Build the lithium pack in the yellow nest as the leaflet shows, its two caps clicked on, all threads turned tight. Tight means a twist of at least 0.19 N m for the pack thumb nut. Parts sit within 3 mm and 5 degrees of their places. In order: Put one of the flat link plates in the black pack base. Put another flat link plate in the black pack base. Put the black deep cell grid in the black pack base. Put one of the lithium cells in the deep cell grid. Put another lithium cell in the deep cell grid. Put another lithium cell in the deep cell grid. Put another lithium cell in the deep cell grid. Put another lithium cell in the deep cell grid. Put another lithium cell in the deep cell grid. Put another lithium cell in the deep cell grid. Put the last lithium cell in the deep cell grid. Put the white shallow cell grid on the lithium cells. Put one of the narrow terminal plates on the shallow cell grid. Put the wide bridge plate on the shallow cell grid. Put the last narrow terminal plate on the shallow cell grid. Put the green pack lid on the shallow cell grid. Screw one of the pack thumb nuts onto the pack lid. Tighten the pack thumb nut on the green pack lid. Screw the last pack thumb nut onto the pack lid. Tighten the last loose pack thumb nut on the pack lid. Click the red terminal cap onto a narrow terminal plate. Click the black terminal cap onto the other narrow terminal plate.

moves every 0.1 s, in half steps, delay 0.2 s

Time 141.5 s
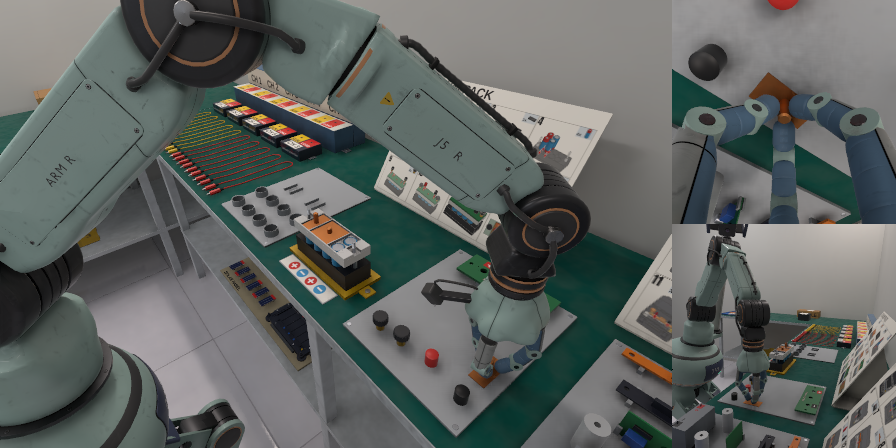C534 R547616332500600500569500572008t500488647i511506647m489506647e474507337

R500502500t500505497i493495495m507496496
Rt500506496i492495494m508495495
Ri492495495
R500496500
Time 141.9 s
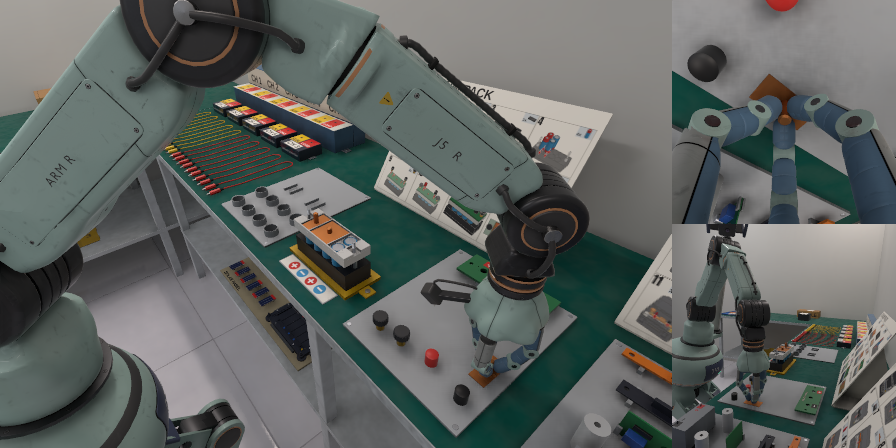C534 R547616332500600500569500572006t500490647i509506647m490506647e474507337

R500478500m507496496
R500456500498498499500
R500428500
R498408503
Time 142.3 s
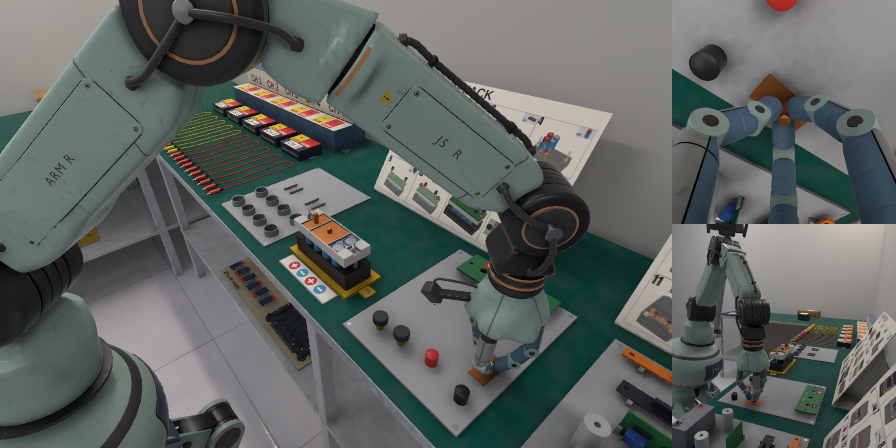C534 R547613332500600500569500573005t500490647i509505647m490505647e472505337

R483406518
R467420536
R449452555
R437478571
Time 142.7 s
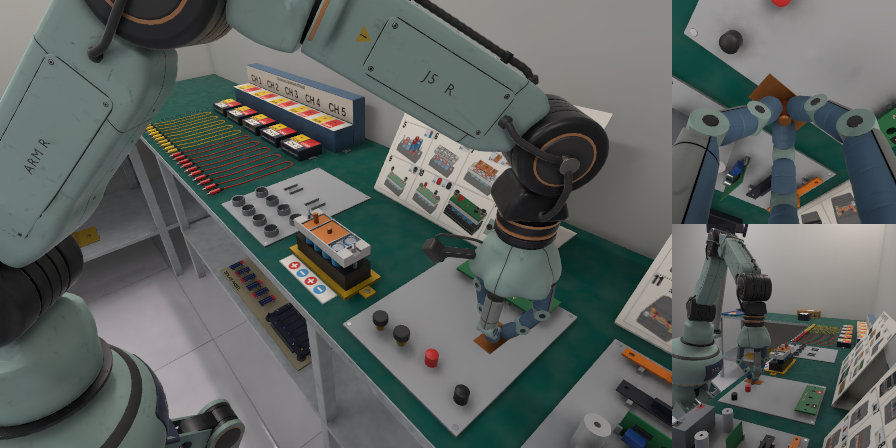C534 R543592336501600500568500573005t500490647i509505647m490505647e463496339

R431492577502498501500
R428498577
R429500575
R428500580
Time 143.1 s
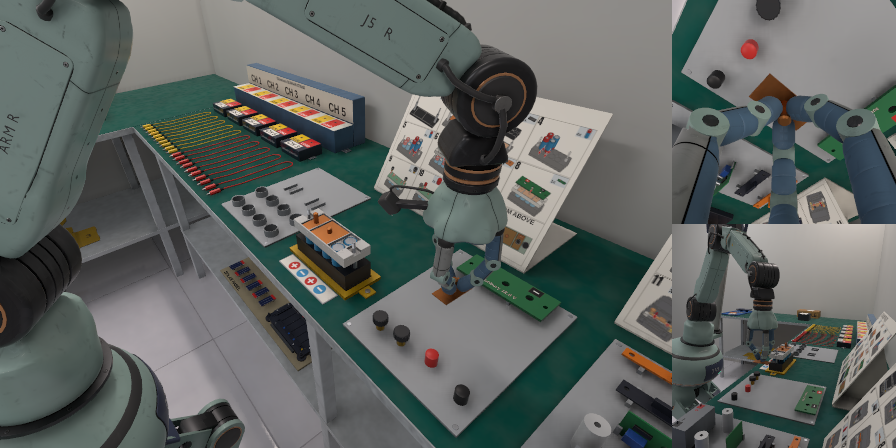C534 R531589350501600500568499574005t500490647i509505647m490505647e451488344

R430500578
R431500577
R432500575
R432502575499498502500
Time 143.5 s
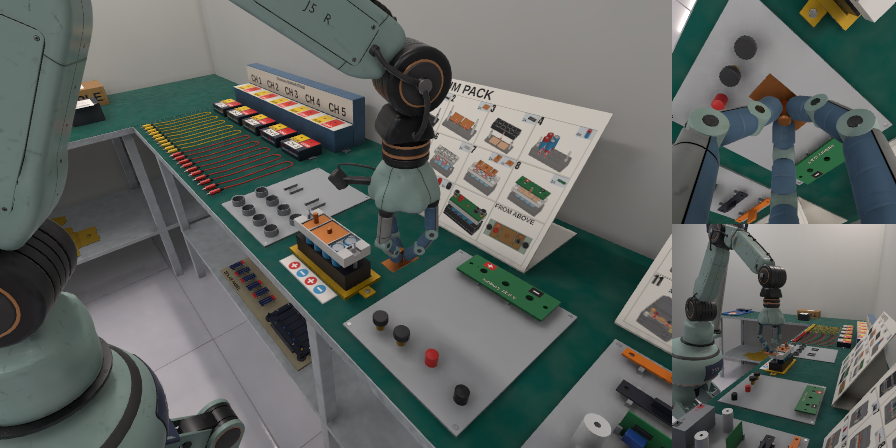C534 R515589367501600500568499574005t500490647i509505647m490505647e441483348

R438504569
R443508561
R465520539
R486530517
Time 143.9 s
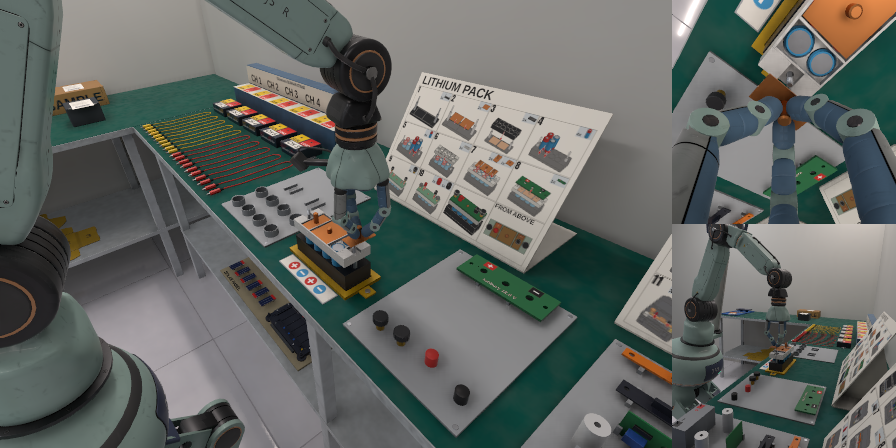C534 R501590383501600499567500574005t500490647i509505647m490505647e434481351

R498522503
hold
hold
hold
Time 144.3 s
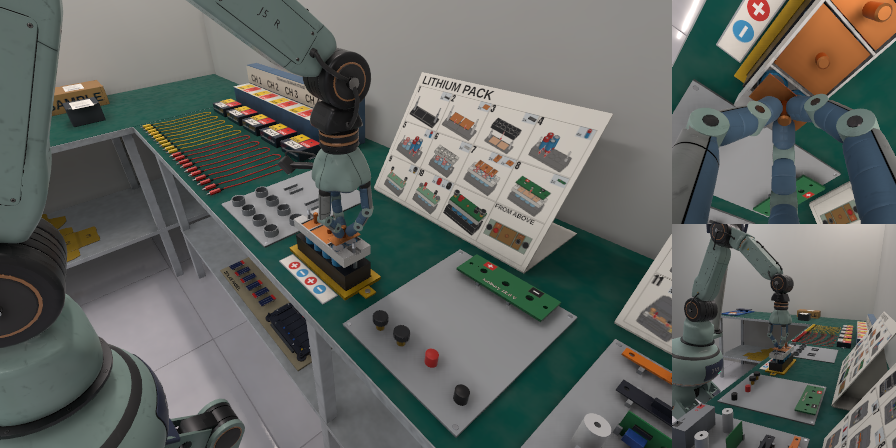C534 R498595386500600499567500574005t500490647i509505647m490505647e435482352

R500508500502496497500
R497516501501494496500
R497516501499496494500
R498514499499498497500
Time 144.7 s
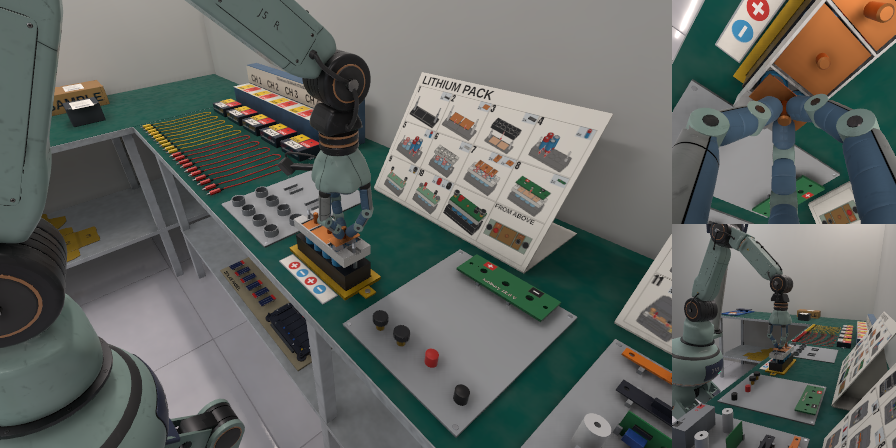C534 R498596386502600500566499575005t500490647i509505647m490505647e435482352

hold
R500502500
Ri493495496m508496495
hold
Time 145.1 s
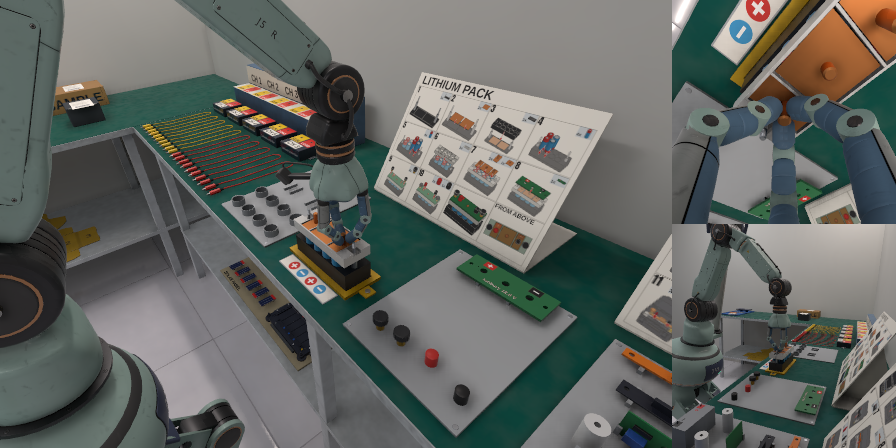C534 R497598386503600500565498576005t500490647i509506647m490505647e436482352

Rt500505498i494496497m507497496
Rt500502499i498498499m503499499
Rt500499500i501500500m499500500
Rt500497500i502501500m497501500
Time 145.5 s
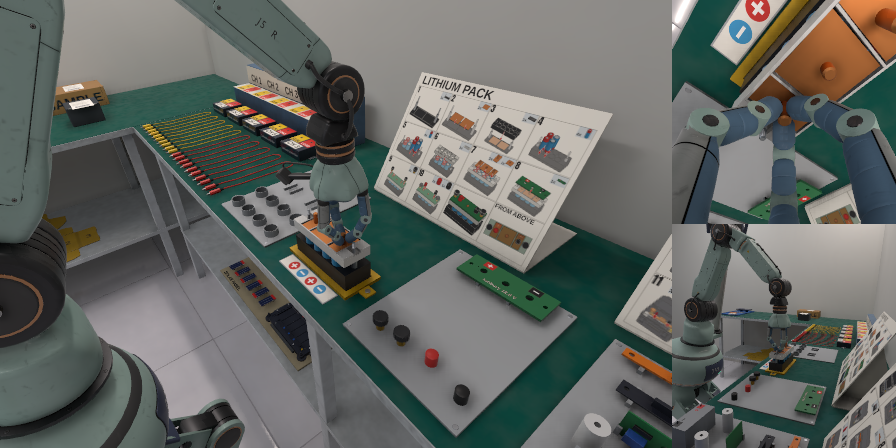C534 R497598386503600500565498576006t500490647i509506647m490506646e436482352

Rt500495500i504502500m496502500
Rt500495500i504503500m496503500
Ri503502500m498502500
hold
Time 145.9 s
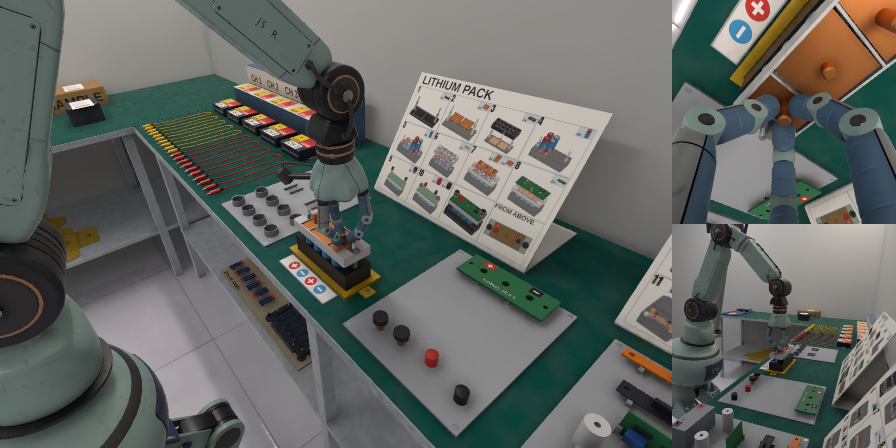C534 R497598386503600500565498576013t500485647i512507647m487507647e436482352

hold
hold
R507478500
R521460497
R554468490500504500500
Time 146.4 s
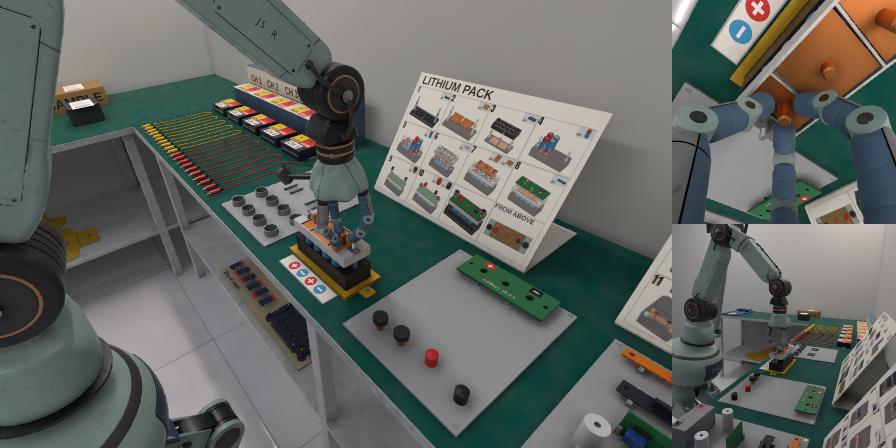C534 R497598386503600500565498576018t500483647i514509647m486509647e435482352

R589486484499506502500t500495500i504502500m495502500
R606498484499508502500t500483500i515508500m485508500
R611504484500508500500t500472500i524514500m475514500
R609512483500508500500t500469499i528516499m472516500
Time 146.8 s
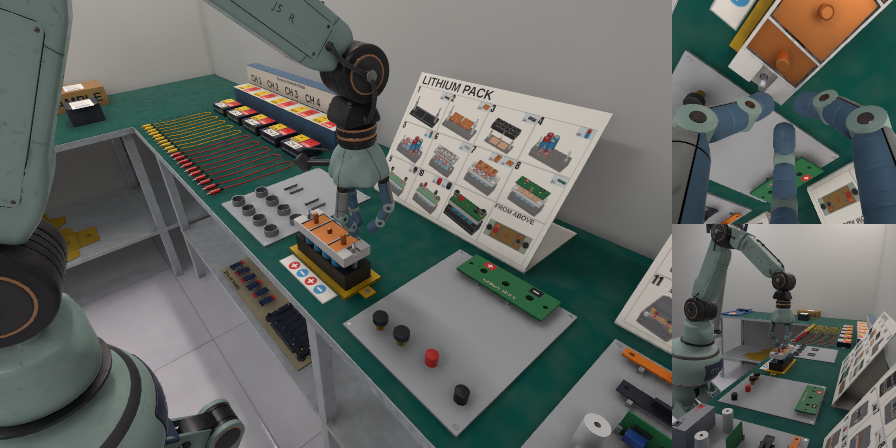C534 R511592384502600499567499574023t500480647i516510647m483510647e444486353

R607518482500508500500t500479499
R610524481501508498500
R606526484501508498500
R604526484500510500500i502501500
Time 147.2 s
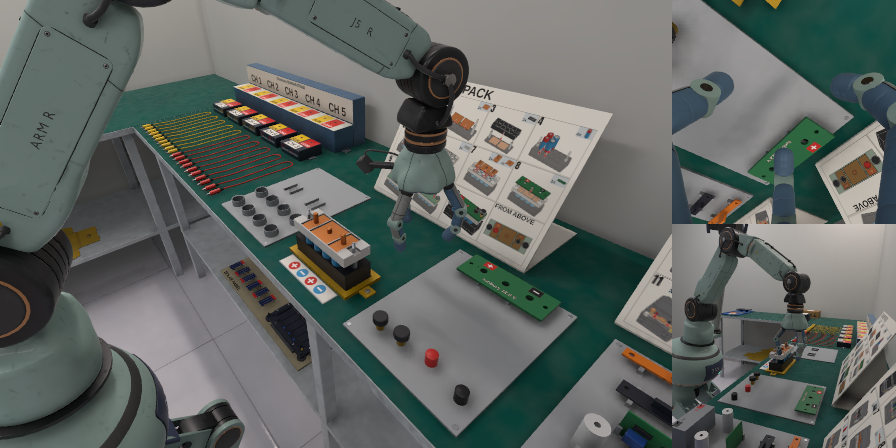C534 R535595380501600499572500570088t500447647i544526647m455526647e461499355

R606528484500510500500
R606530484501508498500
R596532484501508498500
R564538490501508498500
